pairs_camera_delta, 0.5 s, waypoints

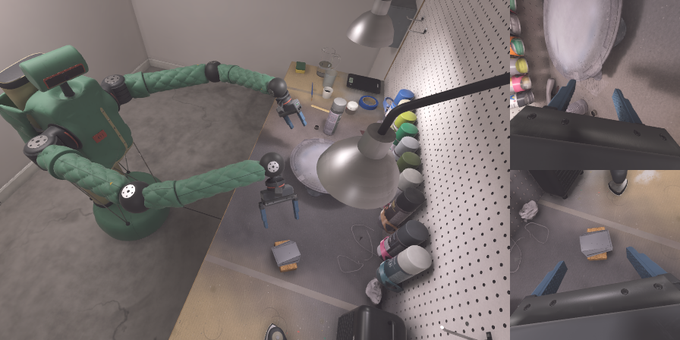R 96 182 926, 18 96 20, -95 22 -23, 110. L 210 -222 1250, 52 73 43, -69 6 72, 68. Camera 985, 5 -60 -80

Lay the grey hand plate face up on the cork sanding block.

R: position x=+0 y=+0 z=+0 rotation rx=+0.1 ry=-0.1 rz=-0.1 | L: position x=-10 y=-18 z=-12 rotation rx=+0.1 ry=-0.2 rz=+0.1
